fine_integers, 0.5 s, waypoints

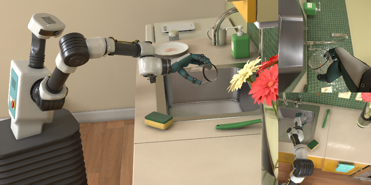R 640 -473 1056, 58 -66 -47, 81 41 42, 67, tips 15 8 124, 21 90 125, 4 90 125, -13 87 122, -26 83 111. Camera -239 -1871 1769, 36 83 -42, 90 -43 -10
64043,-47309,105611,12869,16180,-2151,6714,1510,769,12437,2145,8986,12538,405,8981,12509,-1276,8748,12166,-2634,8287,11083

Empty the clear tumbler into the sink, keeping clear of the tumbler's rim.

64045,-47361,105667,12894,16232,-2118,5274,1570,4092,11839,2121,7193,12508,405,7921,12402,-1243,8411,12159,-2751,8653,10943
